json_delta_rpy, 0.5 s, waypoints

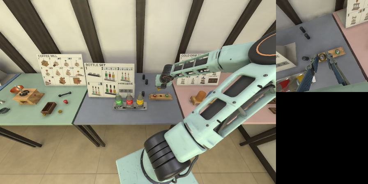R 467 -265 159, 46 -21 -86, -42 -91 0, 29. Base. Camera -7 106 728, 63 -25 -74, -37 -93 0

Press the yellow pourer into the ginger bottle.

{"arm": {"position": {"x": -6.1, "y": 116.3, "z": 57.5}, "rotation": {"roll": 0.1, "pitch": 0.1, "yaw": 0.1}, "grip": 0.13}, "base": {"forward": 0.1, "left": 0.2, "turn_left": 0.0}}
